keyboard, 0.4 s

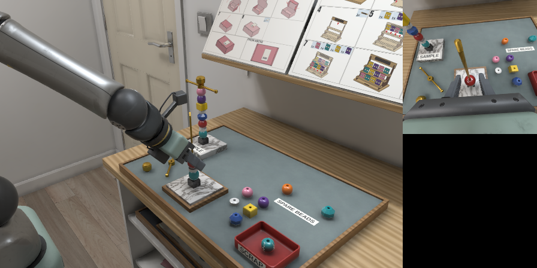R -37 418 704, 51 76 40, 62 0 -79, 42. Camera 525, -2 44 90, 100 4 0

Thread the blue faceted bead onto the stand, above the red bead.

> a19 r8 s40
